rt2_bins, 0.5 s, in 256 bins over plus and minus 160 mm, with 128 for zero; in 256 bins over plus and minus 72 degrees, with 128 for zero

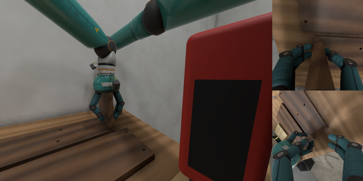R 605 -167 150, -35 23 -91, 74 -52 -42, 54, tips 0 -36 145, 12 35 147, -12 35 146. L 492 -148 60, 1 0 -100, 0 100 0, 30, tips 0 24 145, 12 -23 147, -12 -23 146. Base. Camera 173 -52 197, 82 -56 -14, -57 -83 0

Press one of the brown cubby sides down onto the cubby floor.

0 127 128 118 128 128 128 145 128 128 128 128 128 128 128 128 128 128 128 119 128 128 128 194 128 128 128 128 128 128 128 128 128 128 128 128
